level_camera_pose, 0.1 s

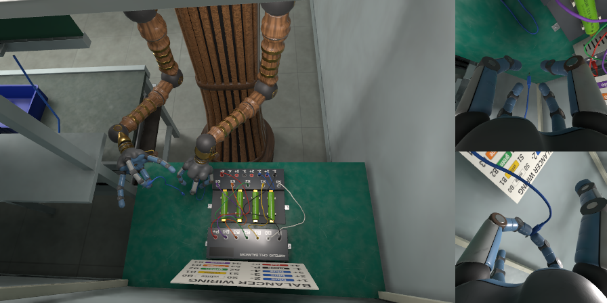R -415 1010 299, 54 0 -84, -7 -100 -4, 5, tips 0 -11 161, 115 0 177, 0 13 161, -116 0 177. L -296 1271 383, -36 87 -34, 93 35 -10, 60, tips 0 40 179, 40 0 179, 0 -40 179, -40 0 179. Base. Camera 1466, -9 92 39, 99 10 0
R396753325554500416493400496005t500500500i500500500m500500500r500500500 L426818346464587466593535490060t500500500i500500500m500500500r500500500 B500500500

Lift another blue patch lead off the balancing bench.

R396753325554500416493400495000t500510492m499482486 Lt500499500i499500500m500501500r501500500
